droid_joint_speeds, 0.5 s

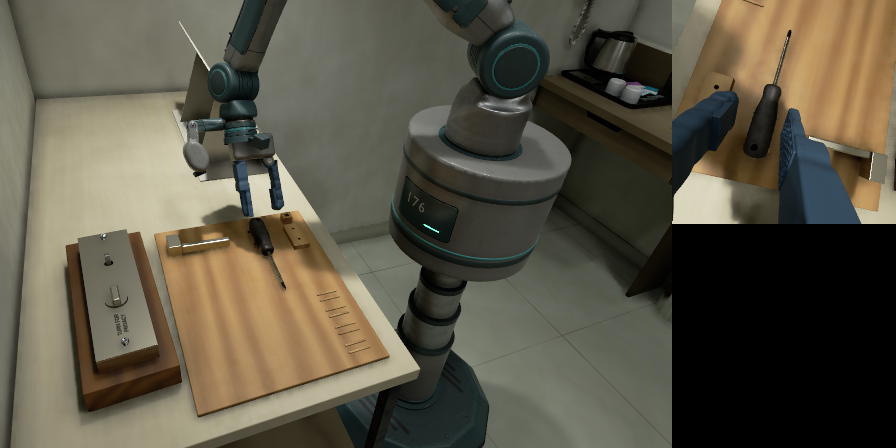R joints 40 50 109 44 44 27, 460 -201 88, 14 50 -85, 97 -26 1, 45. Torso joints 302. Base. Camera 881 482 658, -56 -58 -59, -77 63 11

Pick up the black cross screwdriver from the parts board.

[0.00, 0.05, -0.02, 0.02, 0.00, -0.03, 0.50, 0.000, 0.000, 0.000, 0.000]
